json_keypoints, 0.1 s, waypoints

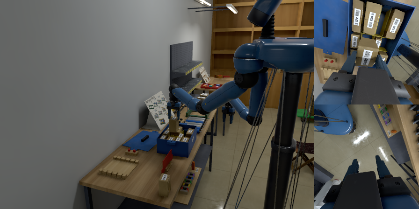R 303 -414 987, 1 -1 -100, 97 -25 1, 53. L 615 -54 1085, 0 0 -100, -98 -20 0, 59. Base. Camera -124 1406 1700, 49 -82 -30, -86 -51 -2
{"right": {"points": [302.2, -413.6, 1106.8, 267.7, -405.1, 986.5, 338.4, -423.7, 987.1]}, "left": {"points": [614.9, -53.3, 1205.3, 576.3, -61.3, 1085.3, 653.8, -45.7, 1085.3]}, "base": [0.0, 0.0, 0.000]}

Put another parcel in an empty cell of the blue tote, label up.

{"right": {"points": [301.7, -414.3, 1106.9, 267.2, -405.6, 986.6, 337.8, -424.1, 987.2]}, "left": {"points": [615.3, -53.1, 1205.8, 577.5, -61.4, 1086.0, 652.0, -45.7, 1085.6]}, "base": [-0.1, 0.6, -0.001]}
